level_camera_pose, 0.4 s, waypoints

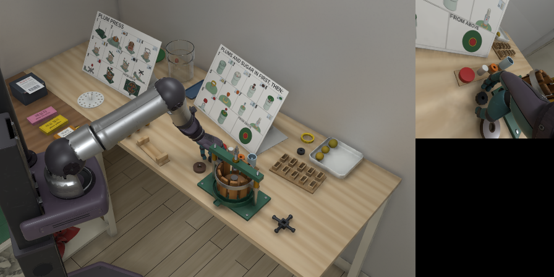R 33 1371 1355, 0 100 0, 100 0 -8, 47, tips 15 16 124, 24 77 126, 7 78 125, -10 40 66, -21 39 59. Base. Camera 1391, 1 68 73, 100 -1 0
R508843589500600500600500492047t500500500i500500500m500500500r500500500l500500500 B500500500

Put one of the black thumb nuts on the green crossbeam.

R508844589500600501600500491047i500501500r500500499
